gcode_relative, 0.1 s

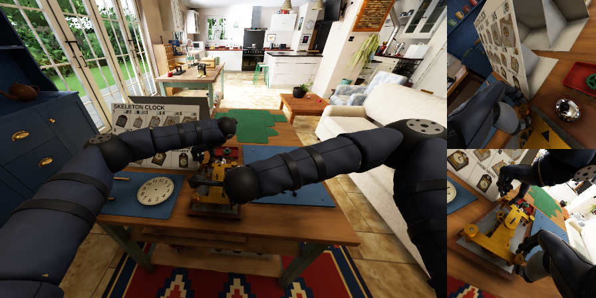R 437 -6 83, 0 1 -100, 100 -4 0, 16, tips 13 31 124, 23 62 125, 6 61 125, -10 42 56, -22 41 51. L 613 113 84, 0 -1 -100, -42 -91 1, 29, tips 15 -25 124, 24 -69 125, 7 -68 125, -10 -40 66, -21 -39 60. Base. Camera 137 5 509, 80 5 -60, 6 -100 0

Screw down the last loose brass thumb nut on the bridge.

T1 G91 G1 X0.0 Y0.0 Z0.0 A0.1 B0.0 C-0.7 S1.2
T1 M100 (thumb) 1.0 0.3 -0.5
T1 M100 (ring) -0.4 0.8 -1.0
T2 G91 G1 X0.1 Y-0.2 Z0.4 A0.1 B-0.2 C0.8 S28.7
